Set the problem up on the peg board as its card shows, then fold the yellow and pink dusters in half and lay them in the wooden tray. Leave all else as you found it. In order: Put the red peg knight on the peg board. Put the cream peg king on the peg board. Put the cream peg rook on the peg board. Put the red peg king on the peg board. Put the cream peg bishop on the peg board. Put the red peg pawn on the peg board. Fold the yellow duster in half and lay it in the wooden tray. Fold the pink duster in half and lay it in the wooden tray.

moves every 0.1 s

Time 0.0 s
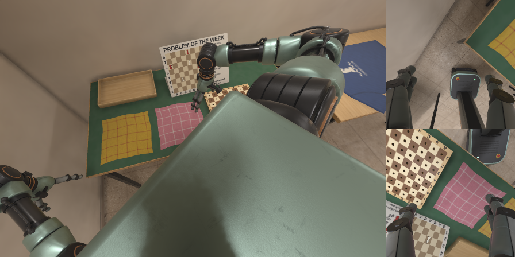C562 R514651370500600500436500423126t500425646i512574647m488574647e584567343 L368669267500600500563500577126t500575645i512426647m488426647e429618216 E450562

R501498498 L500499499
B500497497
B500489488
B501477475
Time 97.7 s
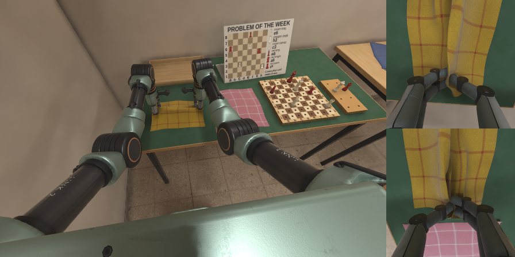C557 R507652383495600503486496599000t500497642i512509646m488511645e533597305 L454652376504600506513505401000t500506642i512491645m488492645e450595293 E491557

R499457501505498508500 L498457500506500493500t500492497
R498457503506498509500i500490496 L497456502508500493500
R497457505508498510500 L496457504510500493500
R495458506511498510500t500509496 L496458505513501494500i500508497m500509497
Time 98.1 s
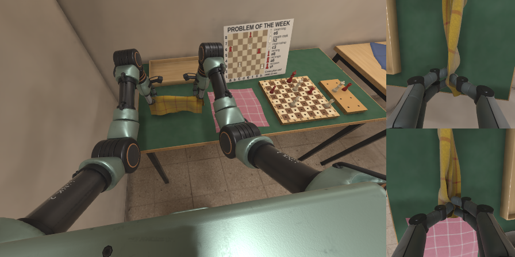C557 R505634385481597513485484598000t500497642i512509646m488511645e534600304 L453634378514597519514517402000t500506642i512491645m488492645e449599291 E491557

R494461506513498509500 L496461505515502495500
R494467506512499508500 L496468504514502496500t500492496m500509496
R495477504509499506500i500489496 L497477503511501497500t500491496m500509496
R498489502505500504500 L498488502506500498500i500508497
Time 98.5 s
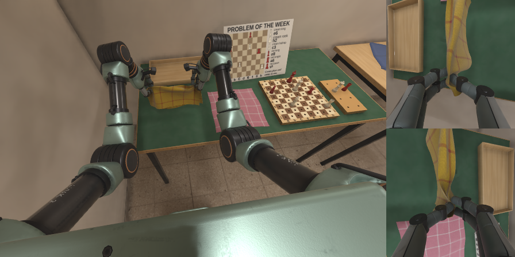C557 R503622388472592527486468594000t500497643i512509646m488511645e535602302 L452622380519592535514533406000t500506643i512492645m488492646e447602288 E491557

R499496501m500493498
Rm500493497
Li500509496
Rt500510495 Lm500510496
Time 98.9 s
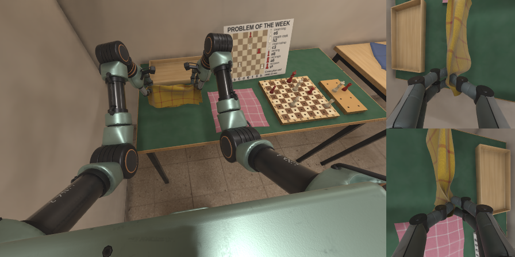C557 R503622389470591528486467593000t500497643i512509646m488510645e535602302 L452621381520591536514534407000t500506643i512492645m488492646e447603288 E491557

hold
L501499499
L501500500
hold
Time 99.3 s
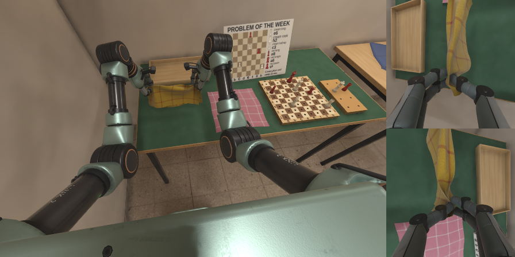C557 R502622389470591528486467593000t500497643i512509646m488510645e535602302 L452622381520591536514534407000t500506643i512492645m488492646e447603288 E491557

hold
hold
hold
hold
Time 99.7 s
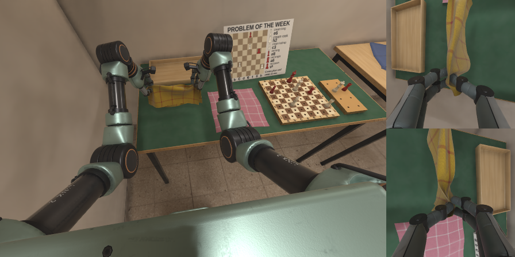C557 R502622389470591528486467593000t500497643i512509646m488510645e535602302 L452622381520591536514534407000t500506643i512492645m488492646e447603288 E491557

hold
hold
hold
B501500500
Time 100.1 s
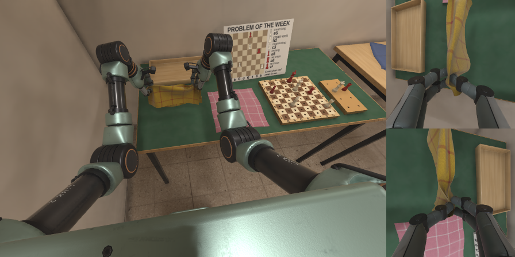C557 R502622389470591528486467593000t500497643i512509646m488510645e535602302 L452622381520591536514534407000t500506643i512492645m488492646e447603288 E491557

B507498501
B516495502
R501500501 B527492503
B536489503
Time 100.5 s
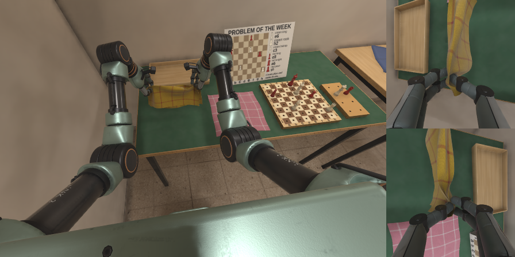C557 R503621390470591529486466593000t500497643i512509646m488510645e535602302 L452621382520591537514534407000t500506643i512492645m488492646e447603288 E491557

B545487504
B551486505
B556484506
B558483506
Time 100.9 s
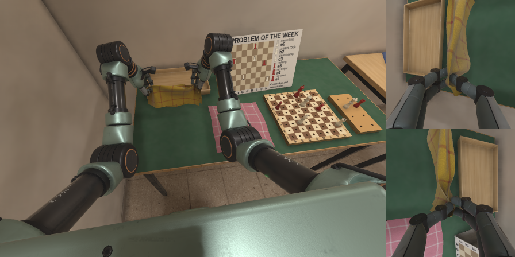C557 R503622389471591528486467593000t500497643i512509646m488510645e535602299 L452622381520591536514534407000t500506643i512492645m488492646e447602285 E491557

B560483506
B558484505
B554485505
B549486505
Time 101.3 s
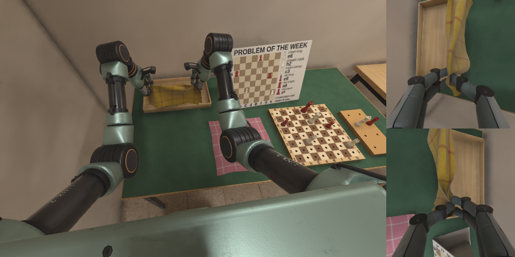C557 R503622388470591528486467593000t500497643i512509646m488510645e535602298 L452622381520591536514534407000t500506643i512492645m488492646e447602284 E491557

B544487505
B535490504
B526493502
B516495501
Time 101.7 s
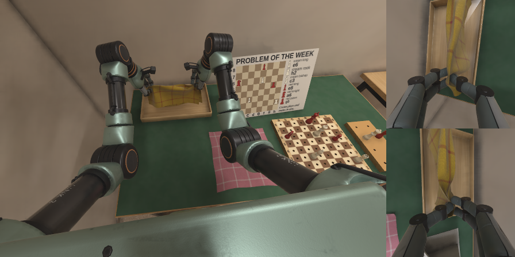C557 R503622388470591528486467593000t500497643i512509646m488510645e535602299 L452622380520591536514534407000t500506643i512492645m488492646e447603286 E491557

B506498501
hold
hold
hold
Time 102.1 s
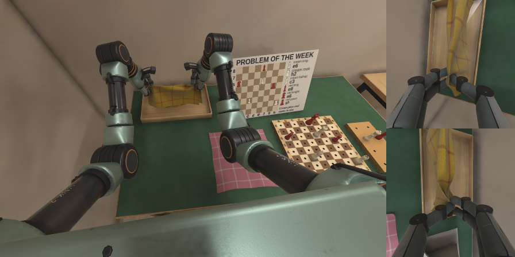C557 R503621389470591528486467593000t500497643i512509646m488510645e535602302 L452621381520591536514534407000t500506643i512492645m488492646e447603288 E491557

hold
hold
hold
hold
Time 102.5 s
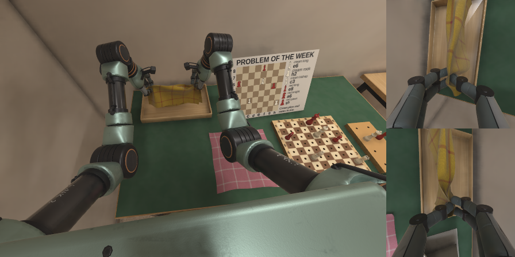C557 R503622389470591528486467593000t500497643i512509646m488510645e535602301 L452622381520591536514534407000t500506643i512492645m488492646e447603288 E491557

hold
hold
hold
hold
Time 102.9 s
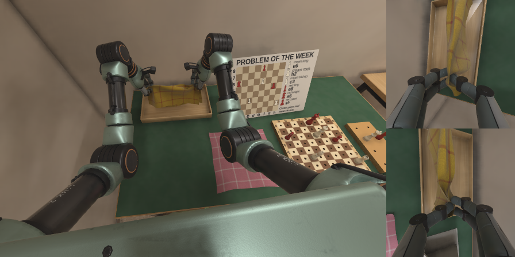C557 R503622389470591528486467593000t500497643i512509646m488510645e535602302 L452622381520591536514534407000t500506643i512492645m488492646e447603288 E491557

hold
hold
hold
hold
R500499501 L500499501
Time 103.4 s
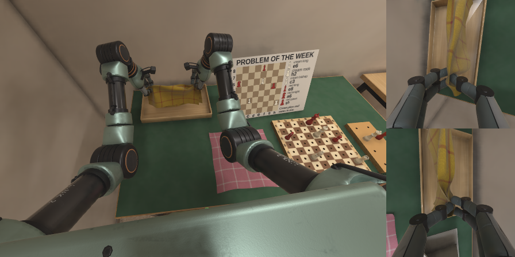C557 R503621389470591528486467593000t500497643i512509646m488510645e535602302 L452622381520591536514534407000t500506643i512492645m488492646e447603288 E491557

R499500511502500501500 L499500511502501500500
R498501522505500502500 L497501523505501500500
R498502530507501502500 L496501531507502499500
R498502534507501502500 L496501534507502499500
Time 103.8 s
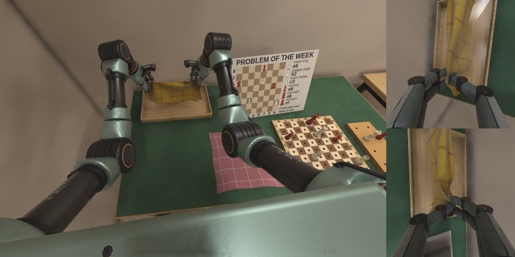C557 R502622397469589533487461591000t500497643i512509646m488510645e536599305 L451622390521589541512539409000t500506643i512492645m488492646e445599291 E491557

R497501535508501503500 L495501536507502499500
R497502534508500503500 L496502536508502499500
R498507527507500502500 L496505531507502499500
R499512519505501502500 L497509524506502500500
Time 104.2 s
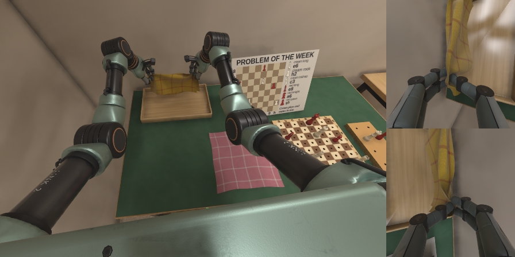C557 R500624412466584542489452587000t500497643i512509646m488510645e538592311 L449624405523584548510547412000t500506643i512492645m488492646e440589298 E491557

R499519506 L499516510503501500500
R501523494500500500500 L500523496500500499500
R501524485499500500500 L501525487499500499500
R502523481498500500500 L502524482499500500500
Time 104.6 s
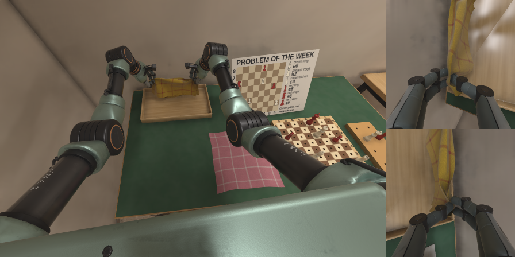C557 R500633412466584543490451587000t500497643i512509646m488510645e539595309 L449632407524584549510548413000t500506643i512492645m488492646e440589297 E491557

R502521478 L503521477499500500500
R503520475499500500500 L504520474499500500500
R503520472499500500500 L503520472499500500500
R503518473499500500500 L503520472499500500500
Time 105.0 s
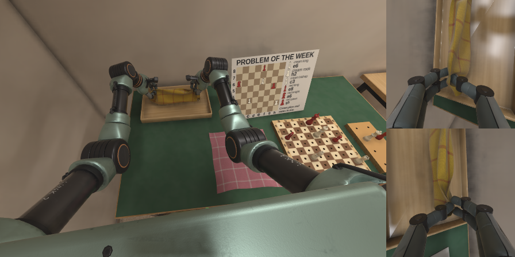C557 R502643402466584541490453588000t500497643i512509646m488510645e539605300 L450642396524584548510547412000t500506643i512492645m488492646e442602289 E491557

R503519473498500500500 L503520472498500500500
R503519474 L503519473
R503520474499500500500 L503519474499500500500
R503520473499500500500 L503520473499500500500
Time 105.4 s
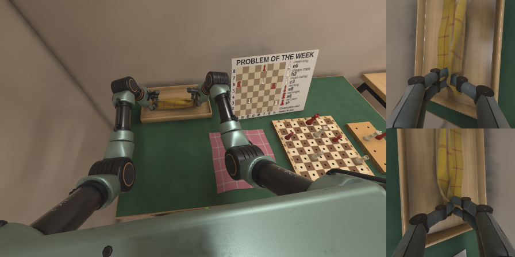C557 R503652391466585540490455589000t500497643i512509646m488510645e539613290 L451651385524585546510545411000t500506643i512492645m488492646e444611279 E491557

R502517475498500499500 L503518475498500500500
R502514479t500509495 L503515478m500509496
R501508488t500502498i500495497m500498499 L502509487t500497498i500503498m500504497
Rt500489502i500506500m500506501 Lt500509501i500493500m500493500
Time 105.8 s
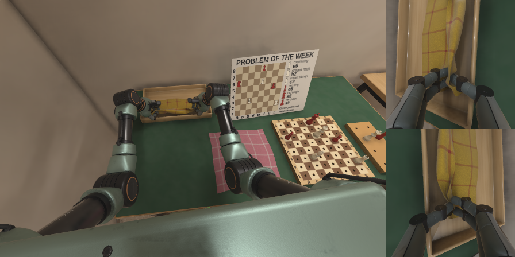C557 R504658383466586538490456589000t500497643i512509646m488510645e539618283 L452658377524586545510544411000t500506643i512492645m488492646e446617272 E491557

Rt500480502i500513500m500512501 L500500499t500517503i500486501m500486501
Rt500479503i500515501m500513502 Lt500520503i500485501m500485501
R501500498t500483502i500511501m500509501 Lt500520503i500490501m500489501
Rt500486502 Lt500518502m500495500
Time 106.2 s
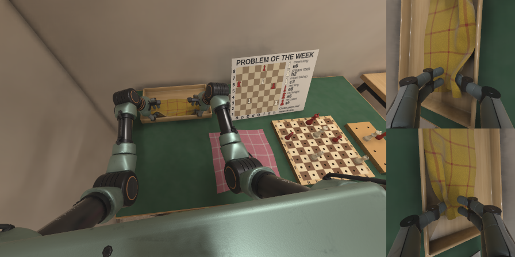C557 R503657384466586539490456589022t500482644i512521646m488522647e539618284 L452657378524586545510544411021t500517644i512478646m488478646e446616272 E491557

Rt500487501 Lt500517502
R501502496t500487501 L500503495t500515502
R504496492 L498497491t500514502
R507488489t500485501i500505500m500504500 L495488488t500518501i500495500m500495500
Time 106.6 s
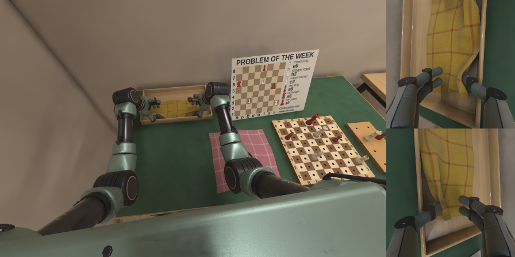C557 R504656383466586538490457590031t500475645i512523647m488523647e539618283 L452656377524586545510543410031t500525645i512477646m488477646e446617272 E491557

R508478490500500500500t500479500i500513500m500513500 L494478488500500500500t500524499i500486500m500487500
R507471494499500499500t500473498i500521500m500521500 L495471491498500500500t500530497i500479500m500479500
R504470499494500496500t500479499i500521500m500521500 L497471496492498502500t500530496i500479500m500479500
R500471505488500493500t500493500 L498471502487496505500t500514499
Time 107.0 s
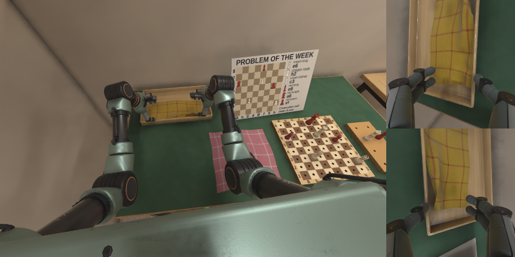C557 R507646381468588535489460591076t500447644i512540647m488540647e539617285 L450646374523589540511539409081t500557644i512460647m488460647e446616274 E491557

R497469509485500491500t500503501 L501470506484496506500t500495502
R497470509486500491500 L502470507484496505500t500487503
R498472507489500492500 L501472505487497504500t500488502
R498478504491500494500t500502500 L501478502491498503500
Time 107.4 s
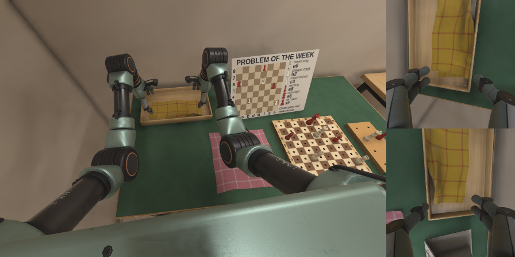C557 R506634383480597517485480597081t500450645i512548647m488547647e534604300 L450634375515597521514519403082t500552645i512452646m488452647e447603287 E491557

R499488501 L501488499495498502500
R500495500499500499500 L501495499498499501500
R501499499
hold
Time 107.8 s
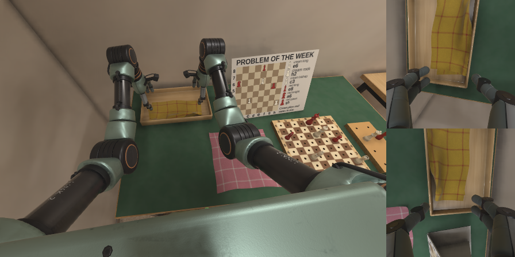C557 R506631384483598513485485598080t500451645i512548647m488547647e534600303 L450631376512598517515515402080t500549645i512452646m488452647e448600290 E491557

hold
hold
L499500499
R500500499
hold
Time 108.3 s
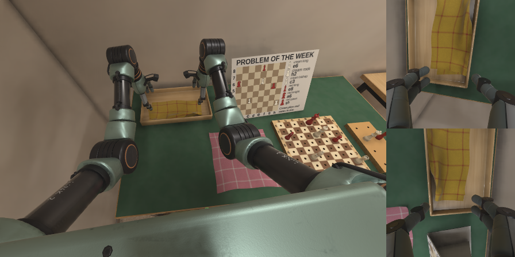C557 R506631384483598513485485598080t500451645i512548647m488547647e534600303 L450632376512598517515515402080t500549646i512452646m488452647e447600290 E491557

hold
hold
B498498500
B493494499
R501498499 B485487498
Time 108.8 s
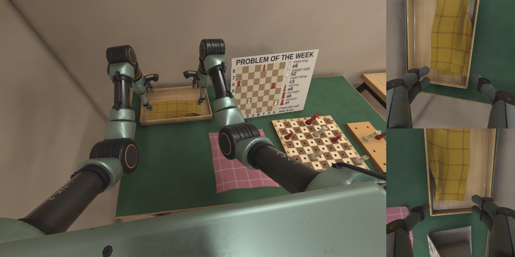C557 R506632384483598513485485598080t500451645i512548647m488547647e535600302 L450632375513598517515515402080t500549646i512452646m488452647e448600289 E491557

B477480497
B469472496
B463467495
B458463495
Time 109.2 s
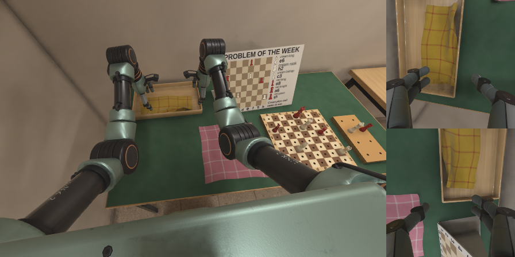C557 R506631384483598513485485598080t500451645i512548647m488547647e534600303 L450631375513598517515515402080t500549646i512452646m488452647e448600290 E491557

B453459494
L501498499 B451457494
B448454493
B449455493
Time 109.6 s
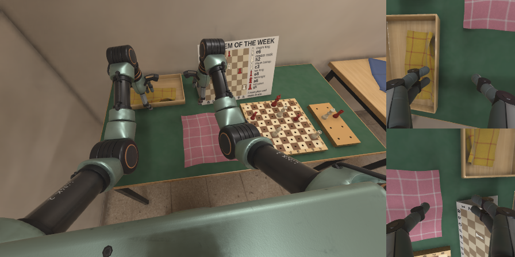C557 R506631384483598513485485598080t500451645i512548647m488547647e534600303 L450631376512598517515515402080t500549646i512452646m488452647e447600290 E491557

B448454493
B451457494
B455460494
B458464494
